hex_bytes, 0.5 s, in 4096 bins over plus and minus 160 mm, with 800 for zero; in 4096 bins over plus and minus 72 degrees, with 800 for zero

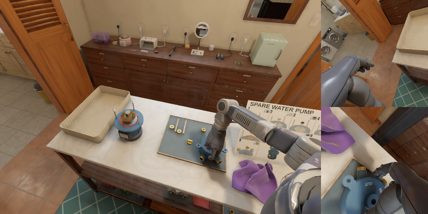R 272 668 388, -1 98 21, -30 19 -93, 87, tips 15 -4 124, 24 98 126, 6 98 125, -10 40 65, -21 39 59. L -490 339 187, 0 100 0, 53 1 -85, 96, tips 15 12 123, 21 -106 124, 4 -106 125, -13 -107 122, -28 -104 102. Base. Head -12 45. Camera 744, 1 70 71, 100 -1 0

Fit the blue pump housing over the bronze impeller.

7CA80383581684077E1768008008008008008008008008008017FF80F800800800800800800800800800000800800800800800800800800800800800800800800800800800800800800
